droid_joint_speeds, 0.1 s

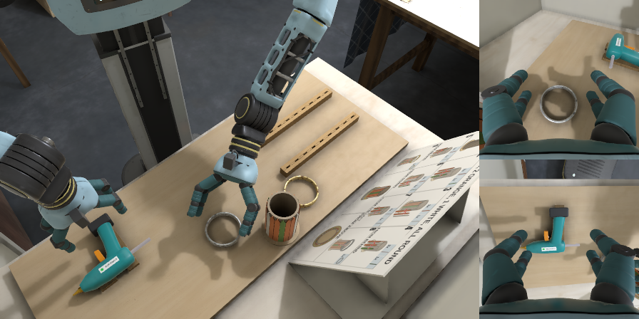R joints 65 46 -64 92 -100 102 117, 488 -232 146, -13 5 -99, -25 97 8, 91, tips 19 -54 131, 19 53 131, -19 53 131, -19 -54 131. L joints 95 23 -136 95 148 22 46, 562 -12 84, 57 -65 -50, -75 -66 0, 92, tips 19 54 131, 19 -54 131, -19 -54 131, -19 54 131. Torso joints 756. Base. Camera 893 -107 777, -52 23 -82, 43 90 -3

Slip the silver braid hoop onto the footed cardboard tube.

[0.00, 0.00, 0.00, 0.00, 0.00, 0.00, 0.00, 0.19, 0.000, 0.000, 0.000, 0.000, 0.000, 0.000, 0.000, 0.000, 0.000, 0.000, 0.000, 0.000, 0.00, 0.00, 0.00, 0.00, 0.00, 0.00, 0.00, 0.18, 0.000, 0.000, 0.000, 0.000, 0.000, 0.000, 0.000, 0.000, 0.000, 0.000, 0.000, 0.000, 0.000, 0.000, 0.000, 0.00]
